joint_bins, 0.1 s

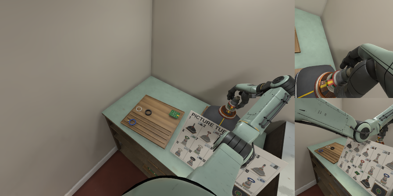R joints 25 56 61 31 -94 -49, 789 -208 244, 0 1 -100, 85 53 1, 50, tips 19 21 149, 31 91 150, 8 90 150, -13 49 78. Torso joints 599. Base. Camera 102 34 819, 62 30 -72, 43 -90 0

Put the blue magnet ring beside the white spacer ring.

128 129 128 128 127 128 110 128 128 128 128 128 128 128 128 128 128 128 128 128 128 128 128
